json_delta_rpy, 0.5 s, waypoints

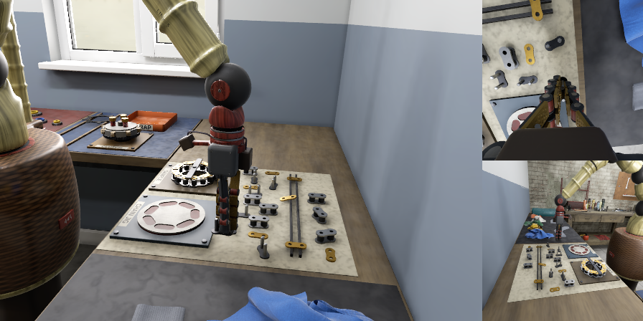R 635 -103 869, 0 0 -100, -6 -100 0, 6. Base. Camera 749 -735 1261, -13 92 -37, 99 15 4

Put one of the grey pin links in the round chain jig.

{"arm": {"position": {"x": -117.9, "y": 35.5, "z": -2.2}, "rotation": {"roll": 0.3, "pitch": 4.0, "yaw": 2.3}, "grip": 0.00}}
